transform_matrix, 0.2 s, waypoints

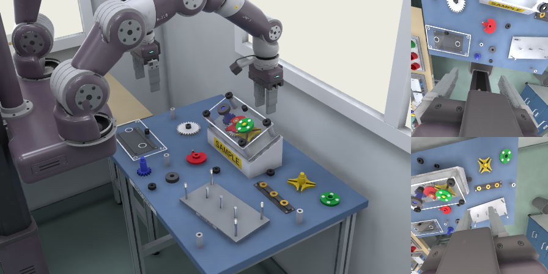R 566 -180 293, 1 0 -100, 0 -100 0, 41. L 337 97 325, 0 0 -100, 0 -100 0, 94. Base. Camera -193 -1194 998, 41 74 -54, 86 -51 -4
right matrix: 1.000 0.000 0.006 0.566 0.000 -1.000 0.000 -0.180 0.006 0.000 -1.000 0.293; gripper: 0.041
left matrix: 1.000 0.000 -0.002 0.337 0.000 -1.000 0.000 0.097 -0.002 0.000 -1.000 0.325; gripper: 0.094
base: 0.000 0.000 0.000

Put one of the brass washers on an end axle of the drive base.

right matrix: 1.000 0.000 -0.001 0.566 0.000 -1.000 0.000 -0.179 -0.001 0.000 -1.000 0.273
left matrix: 1.000 0.000 -0.001 0.337 0.000 -1.000 0.000 0.096 -0.001 0.000 -1.000 0.305
